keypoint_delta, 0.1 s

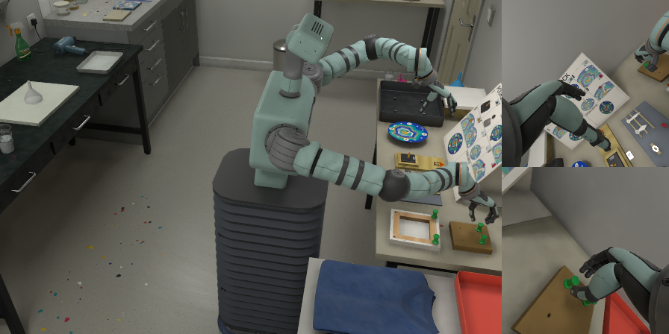R 746 1086 1236, 7 100 -6, 98 -8 -20, 29, tips 13 19 104, 18 60 106, 3 60 105. L 633 839 1508, 0 100 0, -98 0 20, 81, tips 13 10 103, 18 -89 104, 3 -90 105. Base. Camera 2005, 0 58 82, 100 0 0

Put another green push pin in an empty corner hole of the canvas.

R502501498502499500502499500t499499500i500500500m500501500 L500500500 B500500500
